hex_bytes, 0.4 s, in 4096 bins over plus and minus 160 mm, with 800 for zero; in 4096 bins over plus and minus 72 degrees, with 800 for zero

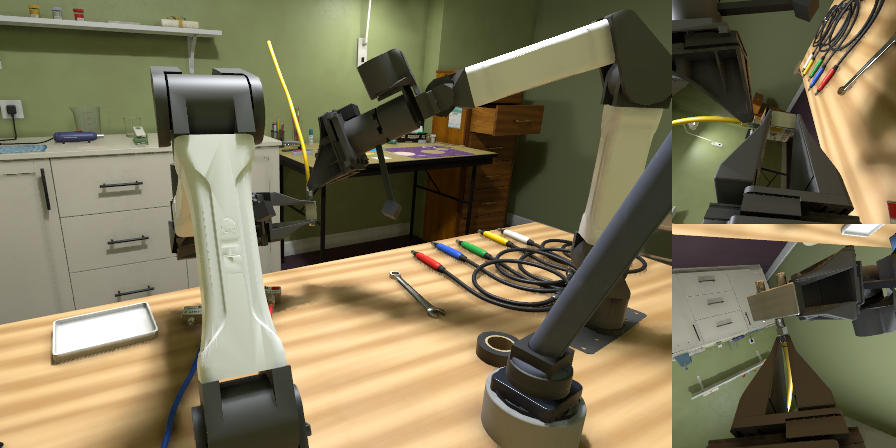R -31 173 746, -85 46 27, -38 -18 -91, 8. L -41 211 711, 84 2 54, 11 97 -20, 27. Camera 363, 1 31 95, 100 -2 0

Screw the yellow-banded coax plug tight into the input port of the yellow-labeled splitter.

7ED82A82AA617F78BCFFF7DF7FA8018037EB802C60
